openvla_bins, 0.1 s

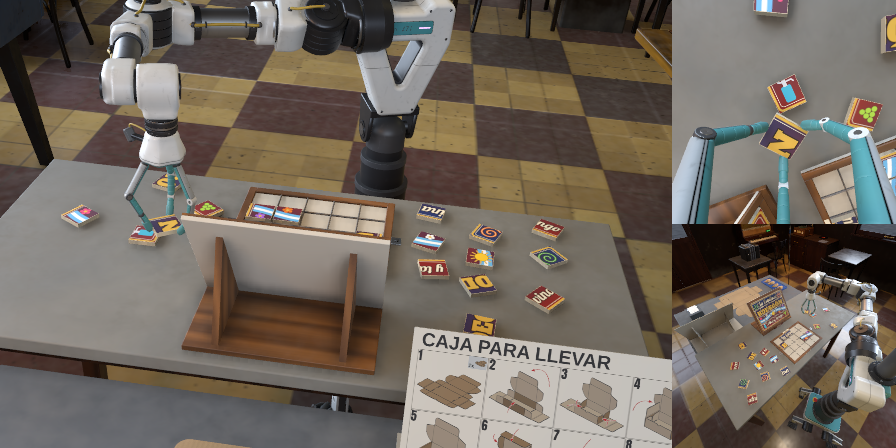R -336 -2 1576, -7 84 54, 87 -21 44, 56, tips 0 -32 198, 31 17 199, -32 17 199. Base. Camera 936, 6 -84 -54

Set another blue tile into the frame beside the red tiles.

146 125 135 130 105 114 61 128 128 128 128 128 128 128 128 128 128 128 128
